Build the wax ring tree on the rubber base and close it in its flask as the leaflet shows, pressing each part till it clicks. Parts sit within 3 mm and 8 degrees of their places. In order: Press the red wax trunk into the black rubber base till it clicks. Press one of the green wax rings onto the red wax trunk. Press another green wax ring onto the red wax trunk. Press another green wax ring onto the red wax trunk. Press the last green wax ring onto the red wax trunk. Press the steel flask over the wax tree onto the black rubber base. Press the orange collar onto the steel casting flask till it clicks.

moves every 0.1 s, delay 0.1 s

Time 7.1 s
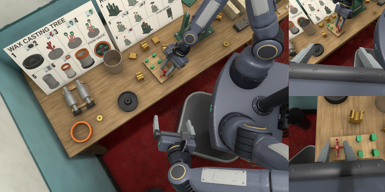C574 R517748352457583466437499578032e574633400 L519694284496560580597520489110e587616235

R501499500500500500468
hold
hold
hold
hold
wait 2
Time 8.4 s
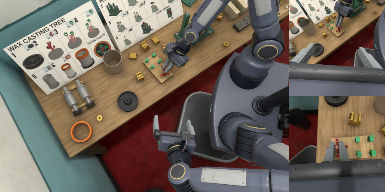C574 R517743352457583466437500578010e577630398 L519694284496560580597520489110e587616235

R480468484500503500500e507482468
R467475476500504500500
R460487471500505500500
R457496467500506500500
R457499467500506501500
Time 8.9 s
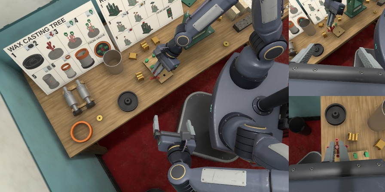C574 R502731341455584468442500582010e578623381 L519694284496560580597520489110e587616235

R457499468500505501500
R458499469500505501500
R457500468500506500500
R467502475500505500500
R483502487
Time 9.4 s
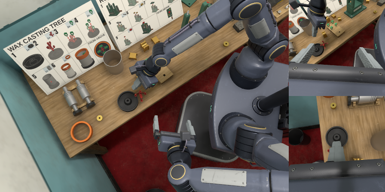C574 R480731324453584473451500587000e565629358 L519694284496560580597520489110e587616235

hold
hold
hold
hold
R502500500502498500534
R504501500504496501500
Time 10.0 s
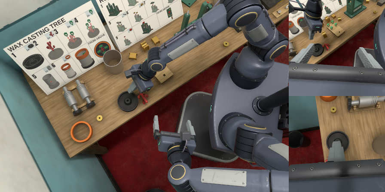C574 R477732322452584474452500588000e562631353 L519694284496560580597520489110e587616235

R507503499507493502500
R509505499510491502500
R510507498513489503500
R510507498515488503500
R511507498515488503500
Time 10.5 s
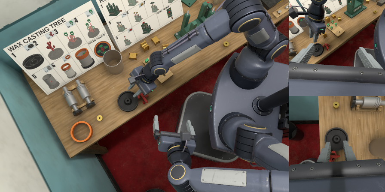C574 R480734321453586480441486579034e564630347 L519694284496560580597520489110e587616235

R511507498514487503500
R511508498515487503500
R511507499515487503500
R511506498515487504500
R511506499515487503500
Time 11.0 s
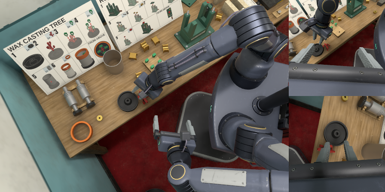C574 R485738320451587492426464557034e568631335 L519694284496560580597520489110e587616235

R511507498515487503500
R510507498514488503500
R510507498515487503500
R510506498515487503500
R511507498515487503500
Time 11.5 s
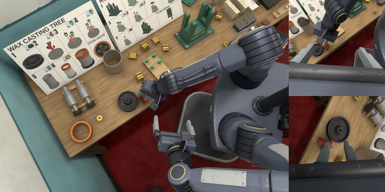C574 R490742319447584503419448527034e573634322 L519694284496560580597520489110e587616235

R510507498514487504500
R510510498514488503500
R509513498513489503500
R508515498511491503500
R507515499508493502500
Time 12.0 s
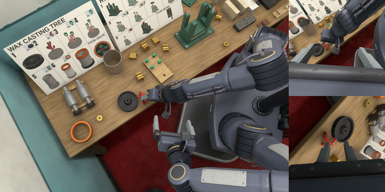C574 R495747317440579511420441493034e581641307 L519694284496560580597520489110e587616235

R505512499506494501500
R503508500504496501500
hold
hold
hold
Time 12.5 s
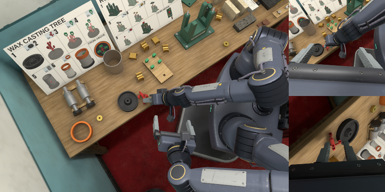C574 R497753317437577513423440480034e583648299 L519694284496560580597520489110e587616235

R502506500
R503512499500501501500
R501516499
R498516500
R495513502
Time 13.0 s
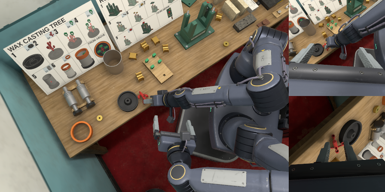C574 R497757316437576514423439481034e583652296 L519694284496560580597520489110e587616235

R495509502
hold
hold
R501499501
R501499501500500500466
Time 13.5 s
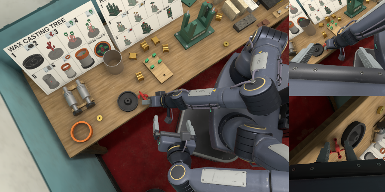C574 R495761316437576514423439481034e580656295 L519694284496560580597520489110e587616235

hold
hold
hold
hold
hold
R501495501
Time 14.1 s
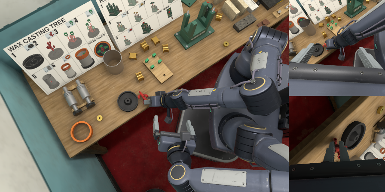C574 R495761317437576514423439481011e580656295 L519694284496560580597520489110e587616235

R501488501
R500479500497500499500
R499473500494501497500
R497473500489501494500
R497480499486500492500
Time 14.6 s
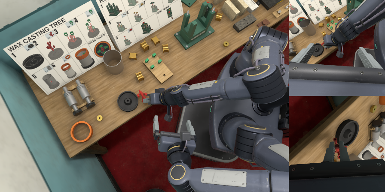C574 R494752316439579510421441485011e579647302 L519694284496560580597520489110e587616235

R495483499483500491500
R495484499482500490500
R494483499482501490500
R494484499482501490500e475494580
R492487499482500490500e476504577
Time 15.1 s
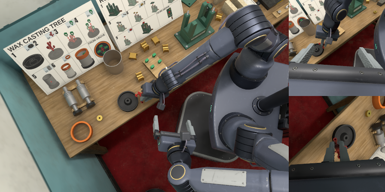C574 R491744316454587485412453502011e566632337 L519694284496560580597520490110e587616235

R490488501482500490500
R488491501482500490500
R486493501482500490500
R484496501482501490500
R482497502482501490500
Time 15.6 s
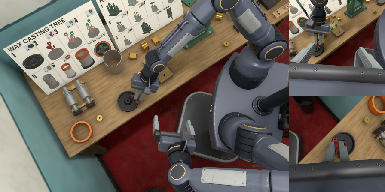C574 R485739316470586458405473514011e555638371 L519694284496560580597520490110e587616235

R482498502482500491500
R482498503483500491500
R484499503485501492500
R486500502488501494500
R489502502491500496500
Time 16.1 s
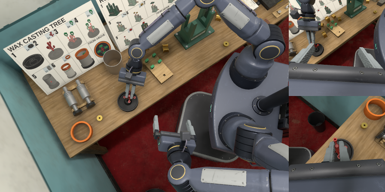C574 R475739317482574435402494520011e546656387 L519694284496560580597520490110e587616235

R492503502494500497500
R496503502496500498500
hold
hold
hold
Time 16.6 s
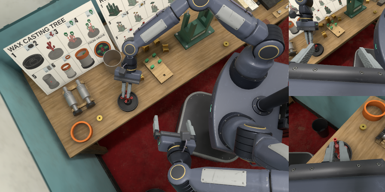C574 R472740318486569429402500520011e543664390 L519694284496560580597520489110e587616235

R501502500
R501505500
R501506500500500501500
R501505500
R501504500
R501503500
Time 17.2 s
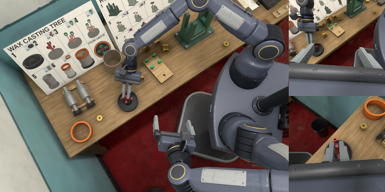C574 R472742318485569429402499520011e543665390 L519694284496560580597520489110e587616235

R501503500
R501504500
R501506500
R501508501
R501511500
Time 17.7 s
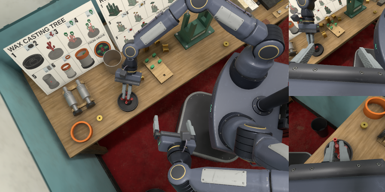C574 R472744317485569429402499520011e542666390 L519694284496560580597520489110e587616235

R501508500
R501505500
R501504500
R501502500
R501499500
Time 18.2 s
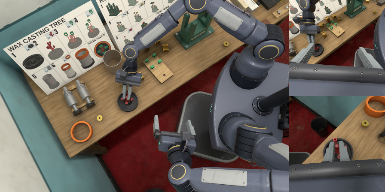C574 R472747317485569429402499520011e541668390 L519694284496560580597520489110e587616235

R501497500
R501495500
hold
hold
hold
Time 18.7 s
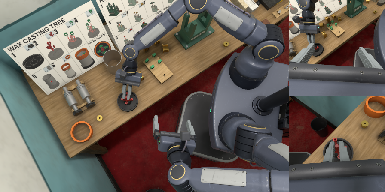C574 R472746317485569430402499520011e542667390 L519694284496560580597520489110e587616235

R501501500
R501502500500500500521
R501502501
hold
hold
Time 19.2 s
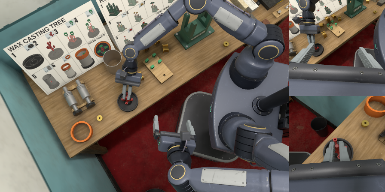C574 R472747317485569429402499520011e542668390 L519694284496560580597520489110e587616235

hold
hold
R501498500
R501492500
R502485501
R505475504501502500500e509484505
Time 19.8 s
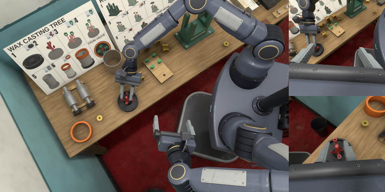C574 R472746317485569430402499520032e542667390 L519694284496560580597520489110e587616235

R509471510502504499496e514476507
R518477523504508497500
R527489534506512495500
R532497540508515495500
R533500541509516495500
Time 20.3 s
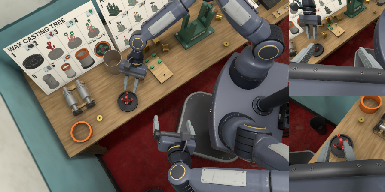C574 R479735326480574436405501531031e551653394 L519694284496560580597520489110e587616235

R533501541509516494500
R532501540508515494500
R533501541508515494500
R534501541508515495500
R533501540509515495500
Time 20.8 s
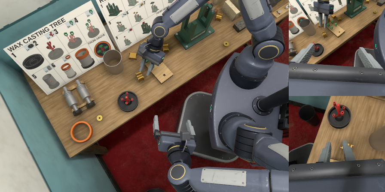C574 R495736348472585455418503557028e568635395 L519694284496560580597520489110e587616235

R532503540509515494500
R529511535507513495500
R524520529506510496500
R516525519504507497500e493505502
R509525510
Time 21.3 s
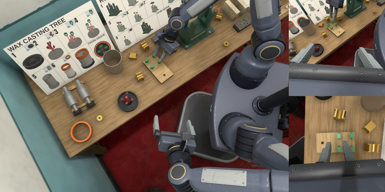C574 R510741367470592473435501576028e577627392 L519694284496560580597520489110e587616235

R504520504501501499500
R502513501
R501506499
hold
hold
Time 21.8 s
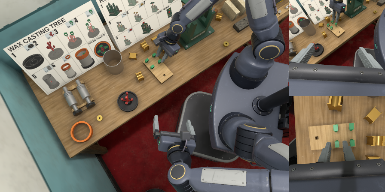C574 R512750370471593476437500578028e573631394 L519694284496560580597520489110e587616235

hold
R500504499
R499509499
R499514499
R500515499
R501513499
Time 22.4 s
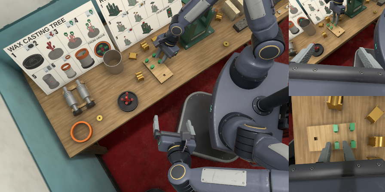C574 R512753369471593476437500578028e570633394 L519694284496560580597520489110e587616235

R501509499
hold
hold
hold
R501499500500500500472
